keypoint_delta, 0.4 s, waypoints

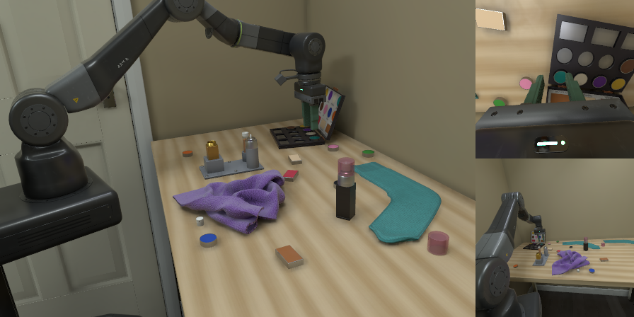R 190 325 1154, 1 100 1, -30 -1 95, 38. Base. Camera 391, -3 34 94, 100 8 0

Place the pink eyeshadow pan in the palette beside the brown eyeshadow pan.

R548510443503500501492501496 B500500500
